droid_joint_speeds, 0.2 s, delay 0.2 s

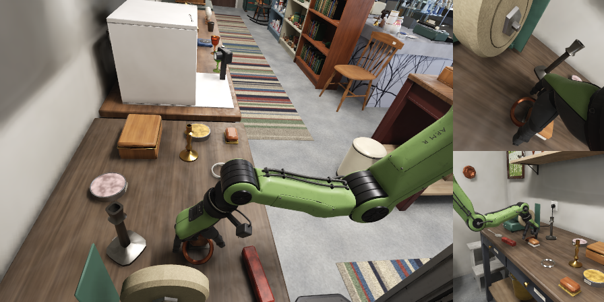R joints 24 1 82 -78 0, 584 -163 897, -17 -1 -98, 99 0 -17, 65, tips 15 -8 124, 15 101 125, 6 44 74, -10 40 66. Torso joints 817. Camera 603 131 1442, -14 -75 -64, -99 10 10

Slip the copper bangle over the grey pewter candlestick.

[0.00, 0.00, -0.07, 0.07, 0.00, 0.32, 0.000, 0.000, 0.000, 0.000, 0.000, 0.000, 0.000, 0.000, 0.000, 0.000, 0.000, 0.000, 0.000]
